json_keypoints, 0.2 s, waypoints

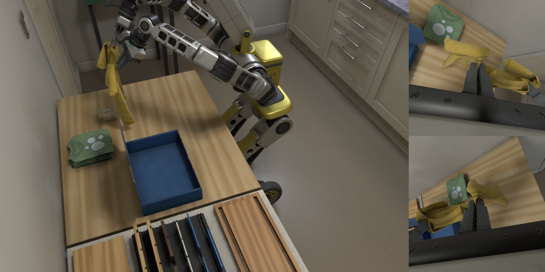R 586 -70 319, 60 22 -77, -9 -94 -33, 3. L 583 85 318, 60 -20 -77, 12 -94 33, 3. Base. Camera 613 1231 1052, -21 -67 -71, -95 32 -2
{"right": {"points": [514.8, -96.7, 411.3, 587.4, -59.3, 322.5, 585.3, -81.2, 314.7]}, "left": {"points": [510.5, 108.3, 411.0, 584.3, 73.8, 322.2, 581.6, 95.7, 314.5]}, "base": [0.0, 0.0, 0.000]}

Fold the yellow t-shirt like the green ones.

{"right": {"points": [514.4, -97.5, 411.6, 587.0, -61.5, 322.5, 585.7, -81.2, 315.9]}, "left": {"points": [510.7, 109.3, 411.6, 584.8, 75.8, 322.7, 582.6, 96.0, 315.9]}, "base": [-0.2, 0.0, 0.000]}
